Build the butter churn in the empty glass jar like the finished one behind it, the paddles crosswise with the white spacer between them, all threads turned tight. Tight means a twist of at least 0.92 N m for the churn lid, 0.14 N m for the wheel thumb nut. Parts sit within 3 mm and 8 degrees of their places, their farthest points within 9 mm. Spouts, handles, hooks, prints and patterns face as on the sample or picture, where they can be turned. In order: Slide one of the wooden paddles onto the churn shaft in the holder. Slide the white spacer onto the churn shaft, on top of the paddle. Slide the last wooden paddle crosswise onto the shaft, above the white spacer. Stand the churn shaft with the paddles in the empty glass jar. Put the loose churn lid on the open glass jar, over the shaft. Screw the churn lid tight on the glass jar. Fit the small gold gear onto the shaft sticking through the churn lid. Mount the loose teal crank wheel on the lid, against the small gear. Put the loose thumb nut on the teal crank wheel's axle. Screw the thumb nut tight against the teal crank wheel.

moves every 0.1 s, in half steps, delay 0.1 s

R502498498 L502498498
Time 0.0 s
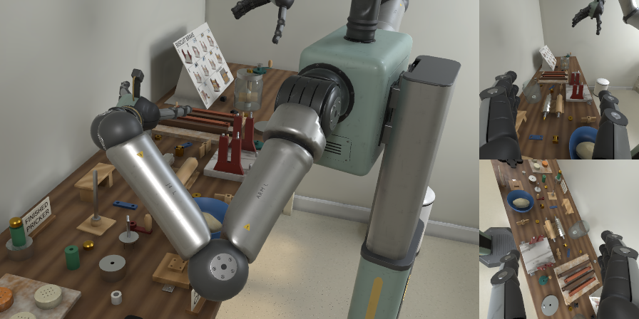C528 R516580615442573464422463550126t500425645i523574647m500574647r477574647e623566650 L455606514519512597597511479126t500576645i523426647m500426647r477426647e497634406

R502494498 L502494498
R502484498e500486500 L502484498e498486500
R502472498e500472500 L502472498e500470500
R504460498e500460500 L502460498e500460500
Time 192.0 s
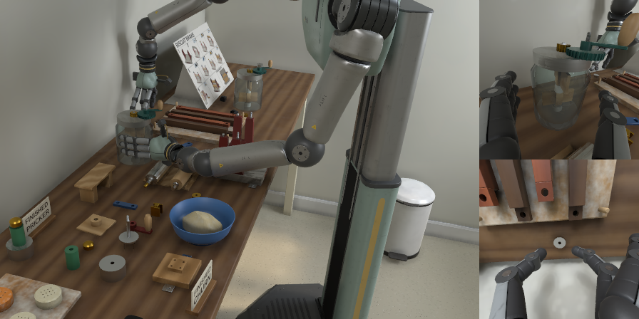C528 R422682690500600500473500404040t500470645i523602629m500528646r477602629e486569684 L433673606433509573574500568126t500576645i523426646m500426647r477426646e548636527

hold
R504496498500500500500
hold
hold
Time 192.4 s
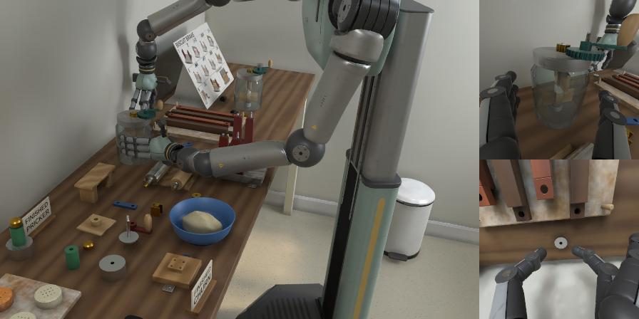C528 R421683690500600500471500404040t500470645i523602629m500528646r477602629e486570683 L433673606433509573574500568126t500576645i523426646m500426647r477426646e548636526

R501518494 L502498498
R499538492
R501542492
R501534494
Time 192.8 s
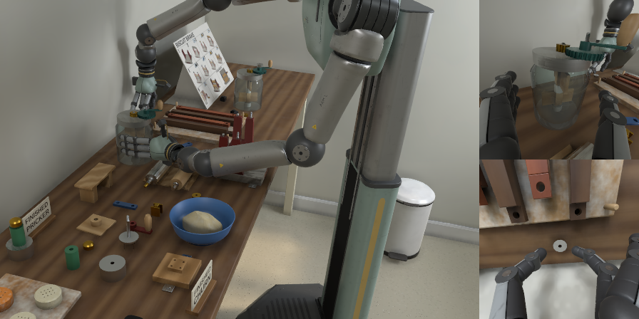C528 R421687690501600500471500404040t500470645i523602629m500528646r477602629e485574679 L433673606433509573574500568126t500576645i523426646m500426647r477426646e548636527

R504518496
hold
R506494501500500502500
R504496498
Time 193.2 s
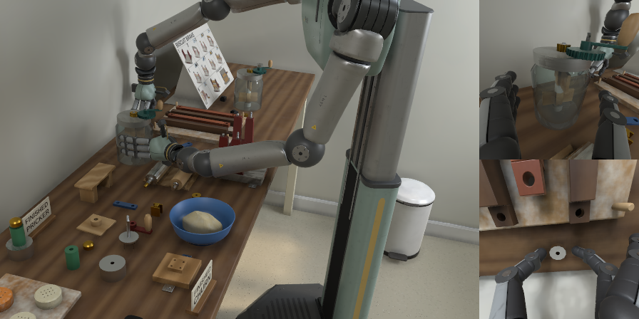C528 R421693689501600500471500404040t500470645i523602629m500528646r477602629e485580674 L433673606433509573574500568126t500576645i523426646m500426647r477426646e548636527

Rt500501500m500499500
R504496496t500505500m500496500
Rt500508500m500492500
Rt500511500m500490500
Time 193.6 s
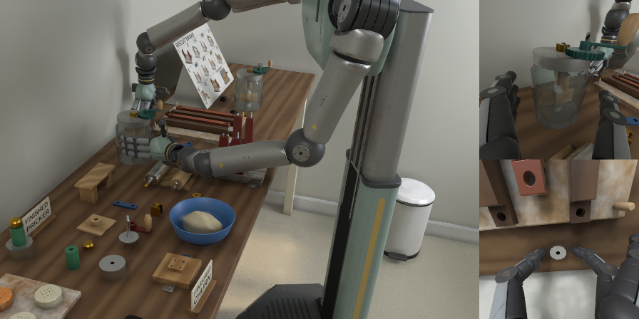C528 R421692689500600500471500404038t500471645i523602629m500527646r477602629e485579675 L433673606433509573574500568126t500576645i523426646m500426647r477426646e548636527

Rt500505500m500495500
Rt500506499i500498502m500492498r500498502
Rt500512495i500496504m500481492r500495504
Rt500520492i500494505m500470486r500494505
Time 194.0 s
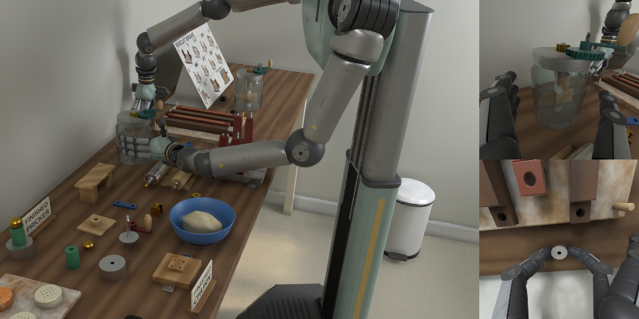C528 R421692689500600500471500404024t500478645i523602629m500520646r477602629e485579675 L433673606433509573574500568126t500576645i523426646m500426647r477426646e548636527

Rt500521491i500494505m500470486r500494505
Rt500521491i500494505m500470486r500494505
Ri500494505r500494505
Ri500493505r500493505
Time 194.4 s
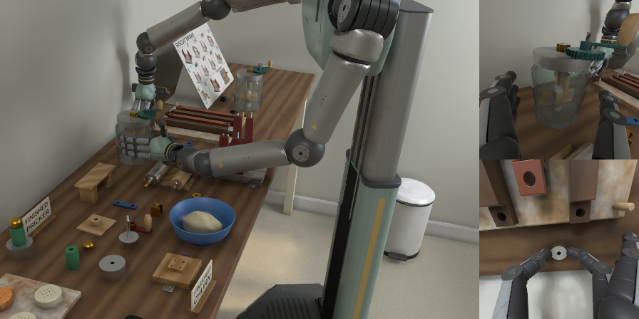C528 R421692689500600500471500404020t500480644i523596635m500518645r477596635e485579675 L433673606433509573574500568126t500576645i523426646m500426647r477426646e548636527

Rr500493504
hold
Ri500496502r500495503
Ri500495503r500493504
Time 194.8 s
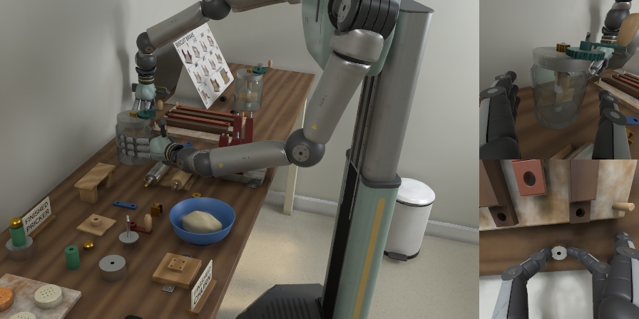C528 R421692689500600500471500404020t500480644i523589640m500518645r477587640e485579675 L433673606433509573574500568126t500576645i523426646m500426647r477426646e548636527

R506492499
R506466497i500495503
R511436489500502498500
R525422464505510494500
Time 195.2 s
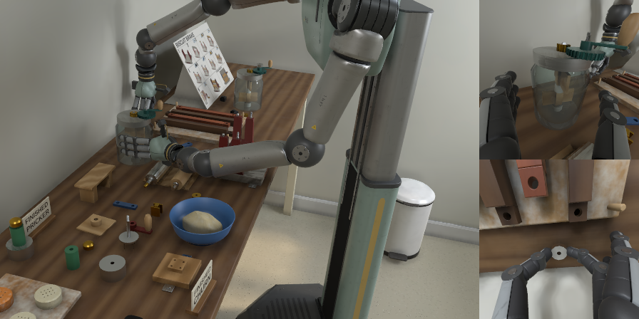C528 R421690689500600500471500404020t500480644i523584643m500518645r477581644e485576678 L433673606433509573574500568126t500576645i523426646m500426647r477426646e548636527

R540424437509520491500i500499500r500498501
R543426424509522489500
R540430419509518487500
R531438431509492491500i500498501
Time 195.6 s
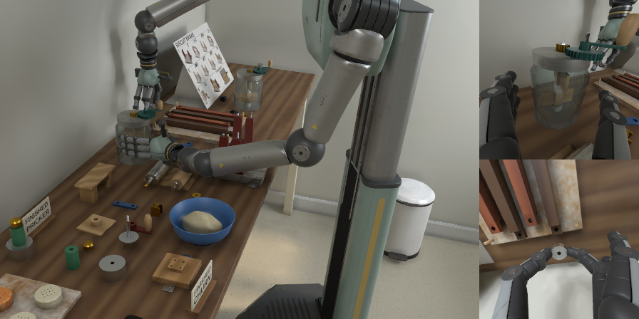C528 R429671676507600505459508409020t500480644i523582644m500518645r477580645e486563686 L433673606433509573574500568126t500576645i523426646m500426647r477426646e548636526

R521446444507458495500
R516454455502430498500
R514460459500410500500
R511462465500404500500
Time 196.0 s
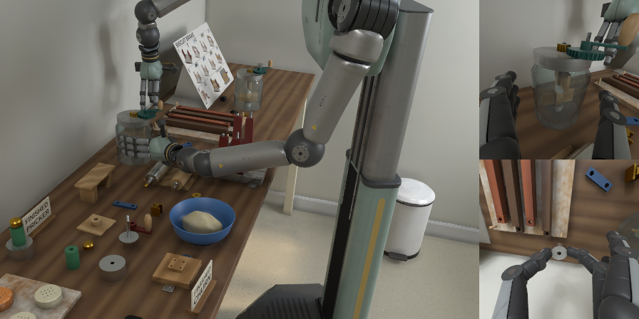C528 R432660664505599512497512401020t500480644i523580645m500518645r477579645e485555686 L433673606433509573574500568126t500576645i523426646m500426647r477426646e548636527

R508460463500404502500e504456504
R506460462500402502500
R505462464500402502500
R507466469500404502500e516484522
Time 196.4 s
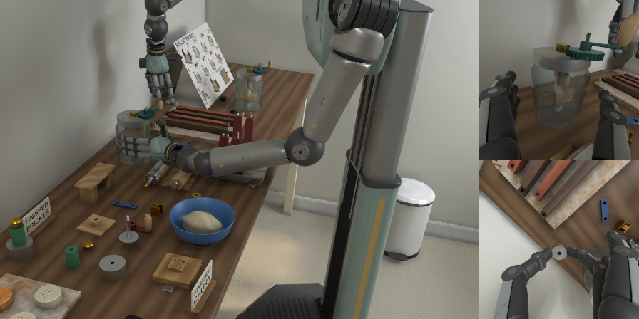C528 R433652656494599512565513425020t500480644i523580645m500518645r477579645e487545689 L433673606433509573574500568126t500576645i523426646m500426647r477426646e548635527

R505466468500402502500e516490522
R505470472502400500500e513484515
R502472474504402500500e509480509
R504476474506400501500e507494509
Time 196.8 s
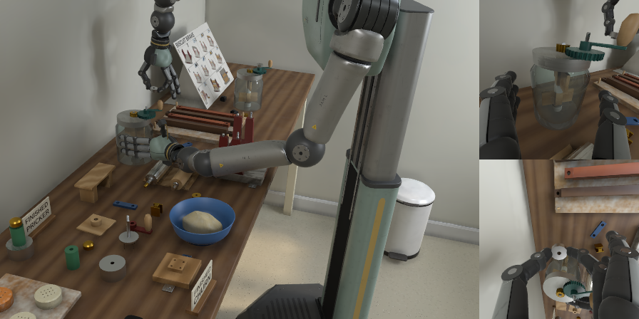C528 R434645650485599504598515490020t500480644i523580645m500518645r477579645e491541693 L433673606433509573574500568126t500576645i523426646m500426647r477426646e548636527

R502480474506402501500
R502484478508402499500
R502484482510404501500
R502488482508400501500
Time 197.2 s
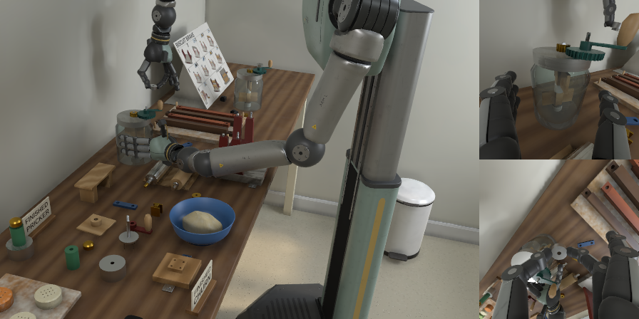C528 R434641645484599498578514561020t500480644i523580645m500518645r477579645e492539695 L433673606433509573574500568126t500576645i523426646m500426647r477426646e548635527

R504490482508400499500
R502492482510400499500e491498487
R500492480510402501500e490496483
R498494476510402499500
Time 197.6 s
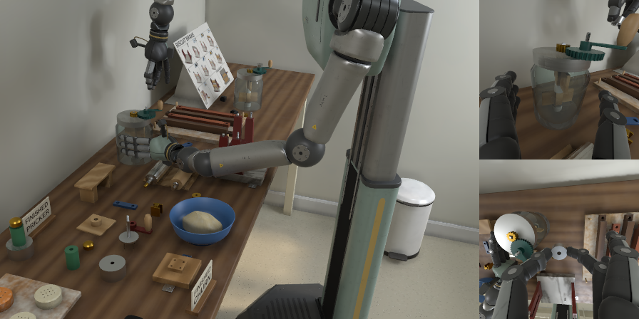C528 R434640642487599493515509598020t500480644i523580645m500518645r477579645e491536693 L433673606433509573574500568126t500576645i523426646m500426647r477426646e548635527

R497492468510402497500
R495492449513404493500
R492492433515404491500
R494494437513420493500
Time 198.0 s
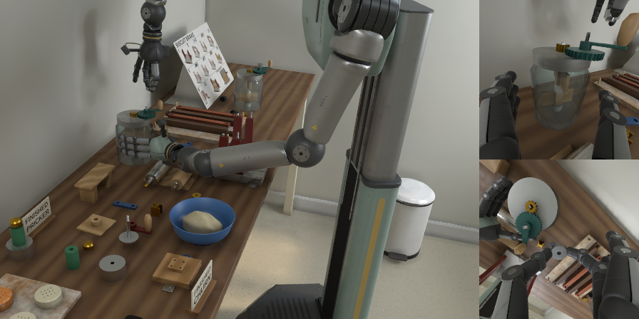C528 R432639633496600494444502583020t500480644i523580645m500518645r477579645e486532683 L433673606433509573574500568126t500576645i523426646m500426647r477426646e548636526

R495496449511436493500
R499496472506466497500
R503496492502490500500
hold
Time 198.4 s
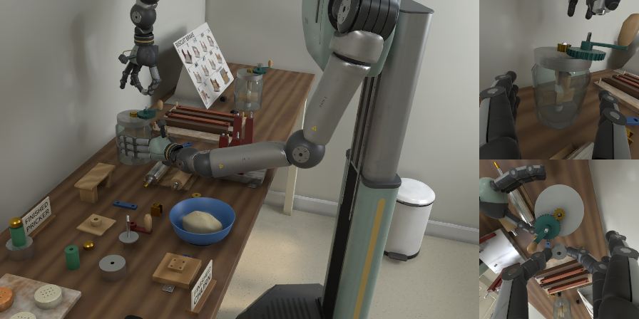C528 R431638624500600500417500556020t500480644i523580645m500518645r477579645e481529668 L433673605433509573574500568126t500576645i523426646m500426647r477426646e548636527

hold
hold
hold
R502500496
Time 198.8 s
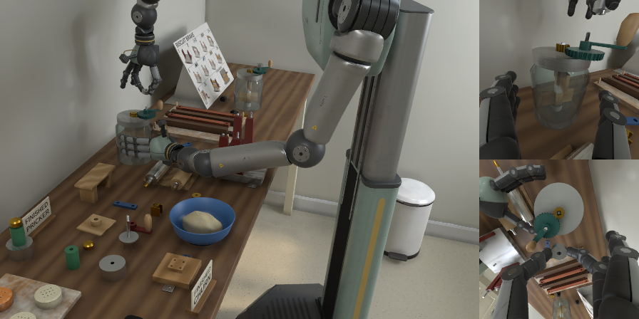C528 R431638624500600500417500555020t500480644i523580645m500518645r477579645e481529668 L433673606433509573574500568126t500576645i523426646m500426647r477426646e548636527

R502500496
hold
hold
R506508478502504500500
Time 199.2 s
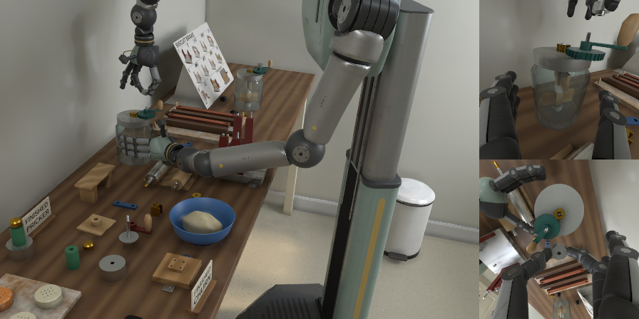C528 R431639624500600500417500556020t500480644i523580645m500518645r477579645e481529668 L433673606433509573574500568126t500576645i523426646m500426647r477426646e548636527

R510520457506508501500
R510524457506510501500
R507522467504508500500
R506512482
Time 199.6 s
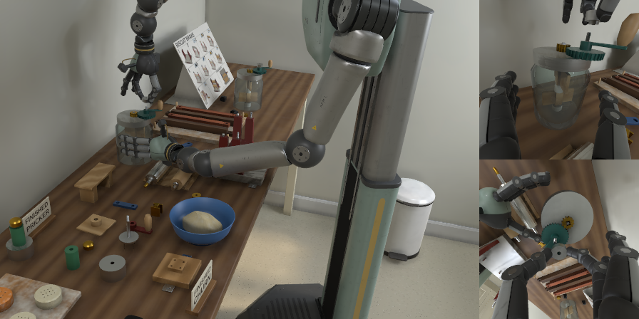C528 R433643617500600503420498560020t500480644i523580645m500518645r477579645e478532661 L433673605433509573574500568126t500576645i523426646m500426647r477426646e548636527

R505502494
R504498500
hold
hold
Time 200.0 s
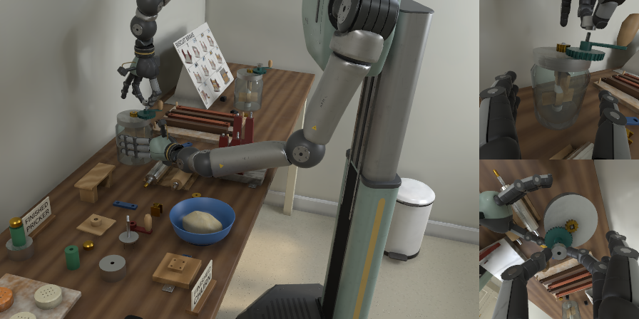C528 R433644615500600504421498561020t500480644i523580645m500518645r477579645e478534659 L433673606433509573574500568126t500576645i523426646m500426647r477426646e548636527

hold
R502502498502500500500
R504506500
R504510500
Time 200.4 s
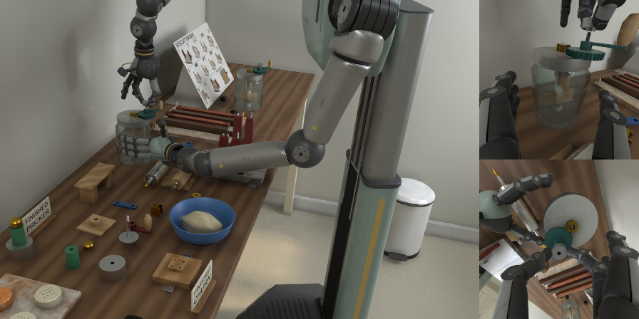C528 R433645615500600504421498561020t500480644i523580645m500518645r477579645e477534659 L433673606433509573574500568126t500576645i523426646m500426647r477426646e548636527

R502510500500502500500
R502506500
hold
hold
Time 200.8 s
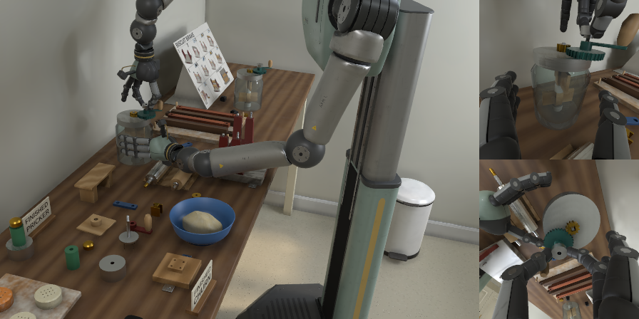C528 R433647615501600504421498562019t500481644i523580645m500518645r477579645e477535658 L433673605433509573574500568126t500576645i523426646m500426647r477426646e548636527

R504502500
R504506500
hold
R504504500500504500500
R504506500500532500500
R504506500500562500500
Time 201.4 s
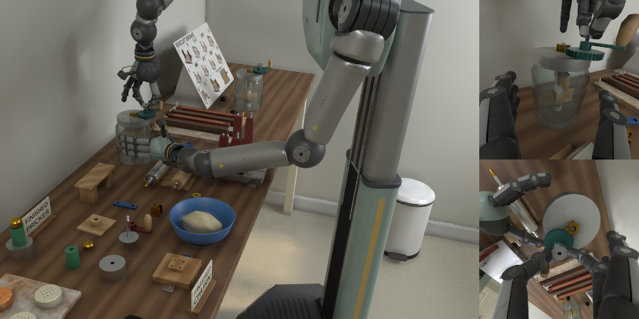C528 R433647615500600504422498563019t500481643i523580645m500518645r477579645e477536658 L433673605433509573574500568126t500576645i523426646m500426647r477426646e548636527

R504504500500582500500
R504506500500596500500e496528502
R506506499500600500500
R506506499500600502500
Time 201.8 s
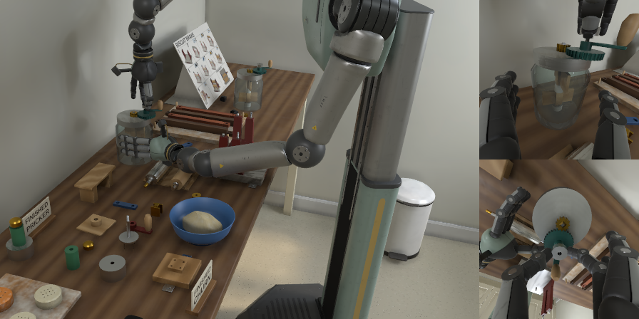C528 R433647615503600503469498595019t500481643i523580645m500518645r477579645e477540660 L433673606433509573574500568126t500576645i523426646m500426647r477426646e548636527

R506506499500602502500
R506506499498600500500
R506506499498592500500
R506506497500576500500
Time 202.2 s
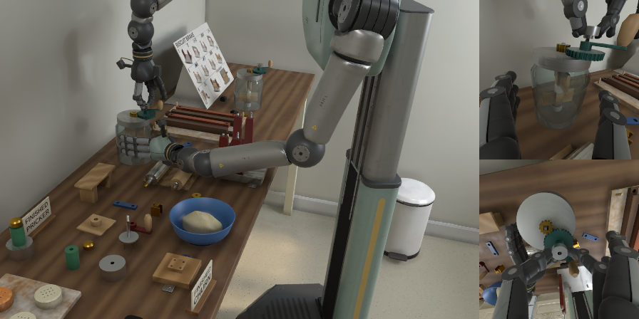C528 R433647615504600500544498590019t500482643i523580645m500518645r477579645e477546664 L433673606433509573574500568126t500576645i523426646m500426647r477426646e548636527

R506506497500544500500
R506506497500516500500t500519493i500499500m500469485
hold
hold
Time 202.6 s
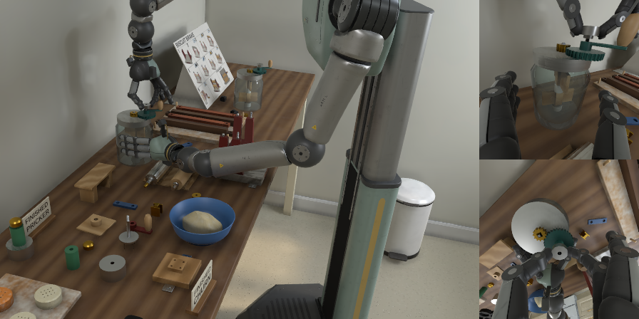C528 R433647615504600498572498569019t500482643i523580645m500518645r477579645e477548666 L433673606433509573574500568126t500576645i523426646m500426647r477426646e548636527

Rt500514495i500499500m500476490 L491504511
Rt500505498i500500501m500491497 L482510524
R504506498500500498500t500499500i500501500m500500501 L477508530
R504506498500496498500m500501500 L477508528
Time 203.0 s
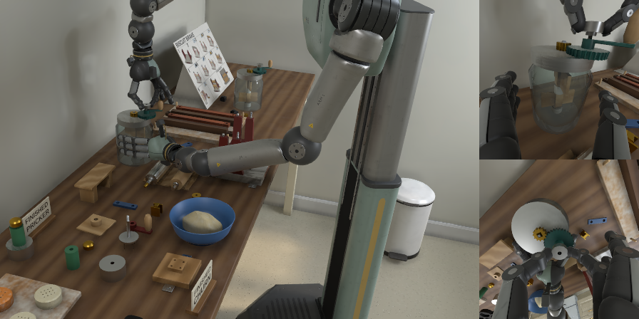C528 R433647615504600499573498569020t500481644i523578645m500518646r477579645e477548666 L431674608433509573574500568126t500576645i523426646m500426647r477426646e544635529

R506504497500474500500t500499500 L479506526
R506500497500446502500m500500499 L482504522
R504496498500426502500t500498500m500502500 L491500513
R502496500498416500500m500502500e498476484 L500498504
